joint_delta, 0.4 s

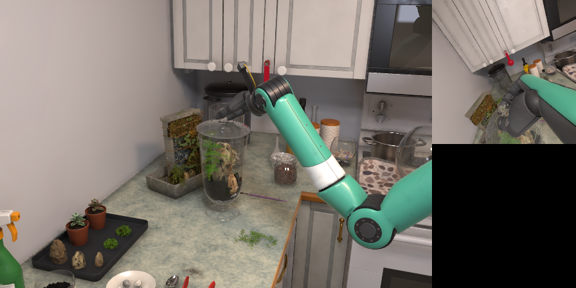R joints 17 34 105 -34 -82 93, 767 -328 1242, 82 -20 -53, -23 -97 0, 20, tips 21 38 152, 30 80 154, 6 76 153. Camera 411 843 1577, 29 -90 -33, -95 -31 0

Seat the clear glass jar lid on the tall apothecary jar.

R500481497497518513485t505522493i499482494m500496498
